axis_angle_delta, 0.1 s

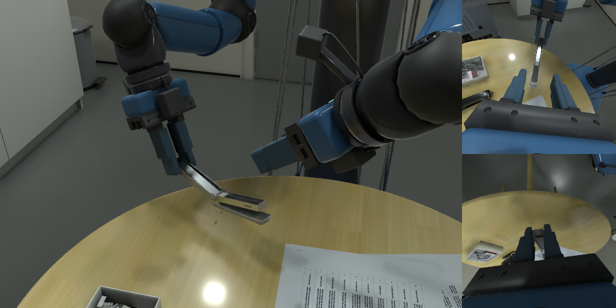R 510 -228 73, 22 37 -90, -86 52 0, 21. L 606 -61 183, -38 -65 -66, -87 50 1, 46. Camera 1100 6 499, -81 -21 -54, -25 97 0

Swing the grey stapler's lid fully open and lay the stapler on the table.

right position: 0.0 0.1 0.0; rotation: -0.86 0.51 -0.06 8.5; gripper: 1.1
left position: 0.0 0.0 0.0
